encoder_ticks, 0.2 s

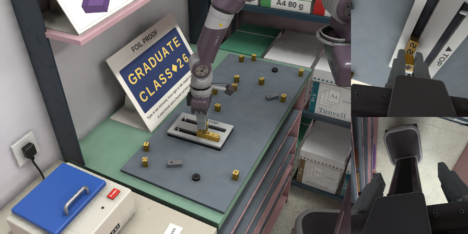R joints -27 0 18 144 0 18 27, 236 -97 1153, 0 0 -100, 0 -100 0, 94. L joints 103 48 36 73 -1 22 -19, -32 594 949, -1 -1 -100, 99 -13 0, 17. Torso joints 902. Base. Camera -1059 507 1783, 78 13 -61, 12 -99 -7
1742,2049,2256,3688,2050,2247,2352,94,3216,2597,2463,2879,2037,2302,1827,17,902,0,0,2048

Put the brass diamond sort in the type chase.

1743,2049,2256,3688,2049,2247,2352,94,3187,2661,2418,2805,2045,2353,1712,0,902,0,0,2048
